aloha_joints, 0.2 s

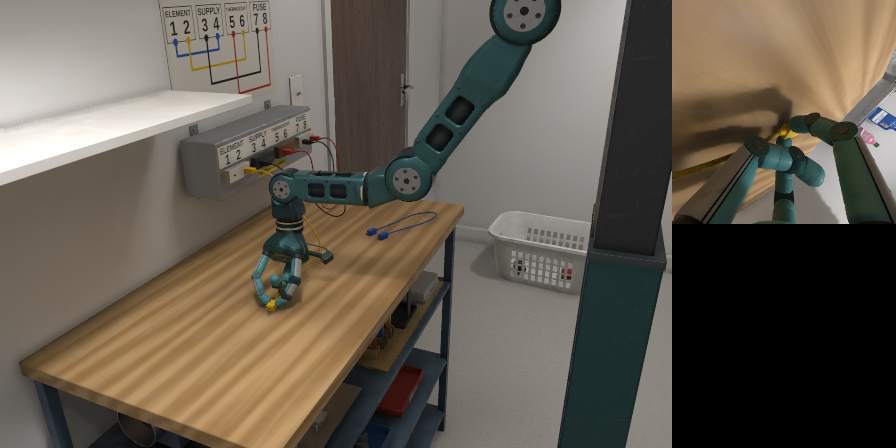R joints -7 26 62 5 -88 -91, 504 162 13, -9 70 -71, -10 71 70, 24, tips 0 30 106, 14 8 150, -13 8 150. Torso joints 777. Base. Camera -57 1010 603, 40 -83 -39, -90 -43 -4
[-0.117, 0.455, 1.084, 0.080, -1.539, -1.590, 0.16, 0.000, 0.030, 0.106, 0.014, 0.008, 0.150, -0.013, 0.008, 0.150, 0.777, 0.000, 0.000, 0.000]

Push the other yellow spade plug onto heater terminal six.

[-0.098, 0.398, 1.281, 0.064, -1.658, -1.557, 0.06, 0.000, 0.030, 0.106, -0.003, -0.002, 0.140, 0.003, -0.002, 0.140, 0.777, 0.000, 0.000, 0.000]
